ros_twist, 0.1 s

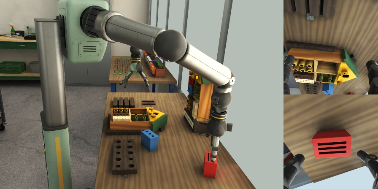R 455 -551 112, 0 1 -100, 63 77 1, 97, tips 0 -58 145, 23 102 130, 0 56 147, -23 103 129. L 427 180 182, -9 -29 -95, 96 -29 0, 126, tips 0 76 145, 23 -102 130, 0 -74 147, -23 -102 129. Base. Camera -209 -1212 659, 41 85 -33, 90 -43 4

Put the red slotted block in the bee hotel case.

right_twist: {linear: {x: 0.000, y: 0.000, z: 0.000}, angular: {x: -0.03, y: -0.02, z: -0.03}}
right_gripper: {position: 0.098}
right_thumb: {thumb_x: 0.000, thumb_y: 0.000, thumb_z: 0.000}
right_index: {index_x: 0.000, index_y: 0.000, index_z: 0.000}
right_middle: {middle_x: 0.000, middle_y: 0.000, middle_z: 0.000}
right_ring: {ring_x: 0.000, ring_y: 0.000, ring_z: 0.000}
left_twist: {linear: {x: 0.000, y: 0.000, z: 0.000}, angular: {x: 0.00, y: 0.00, z: 0.00}}
left_gripper: {position: 0.126}
left_thumb: {thumb_x: 0.000, thumb_y: 0.000, thumb_z: 0.000}
left_index: {index_x: 0.000, index_y: 0.000, index_z: 0.000}
left_middle: {middle_x: 0.000, middle_y: 0.000, middle_z: 0.000}
left_ring: {ring_x: 0.000, ring_y: 0.000, ring_z: 0.000}
cmd_vel: {linear: {x: 0.000, y: 0.000}, angular: {z: 0.00}}
